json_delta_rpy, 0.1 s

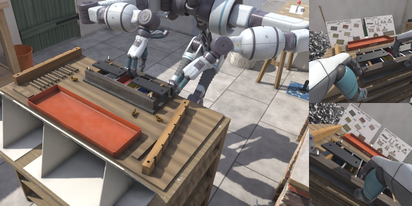R 651 -1 892, 0 0 -100, 100 1 0, 34, tips 22 31 153, 30 85 155, 6 85 154. L 614 222 888, 0 -42 -91, -100 -1 0, 49, tips 21 -23 153, 30 -92 154, 6 -92 154. Base. Camera 1564 713 1571, -67 -44 -60, -58 81 4

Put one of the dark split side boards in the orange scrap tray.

{"right": {"grip": 0.19, "thumb": {"thumb_x": 0.0, "thumb_y": -2.7, "thumb_z": 0.0}, "index": {"index_x": 0.0, "index_y": 2.9, "index_z": 0.0}, "middle": {"middle_x": 0.0, "middle_y": 1.8, "middle_z": 0.0}}, "left": {"position": {"x": 0.1, "y": -0.8, "z": 0.2}}}
